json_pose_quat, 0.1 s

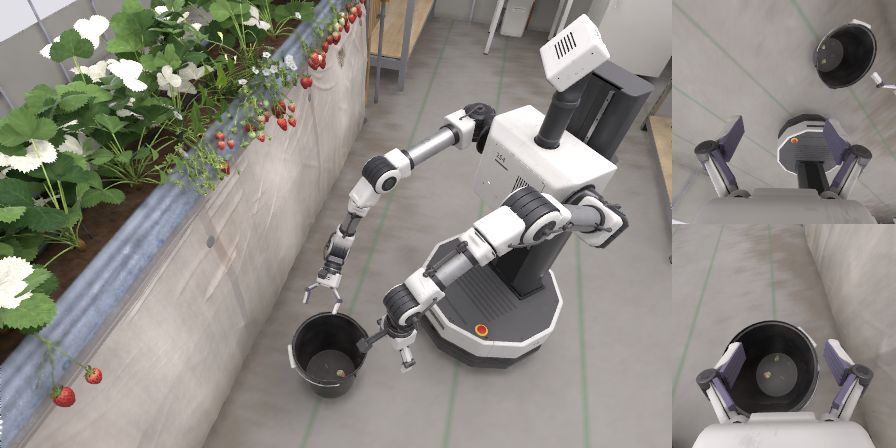R 729 -102 449, 62 54 -57, 66 -75 0, 96. L 680 248 745, 0 0 -100, 0 -100 0, 96. Camera 1018 608 1752, -30 -59 -75, -89 45 0
{"right": {"position": [0.729, -0.102, 0.449], "rotation": [0.163, -0.828, -0.313, -0.435], "gripper": 0.096}, "left": {"position": [0.680, 0.248, 0.745], "rotation": [0.000, -1.000, 0.000, 0.001], "gripper": 0.096}}

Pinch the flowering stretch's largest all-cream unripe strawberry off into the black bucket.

{"right": {"position": [0.731, -0.110, 0.468], "rotation": [0.165, -0.828, -0.316, -0.432]}, "left": {"rotation": [0.000, -1.000, 0.000, 0.000]}}
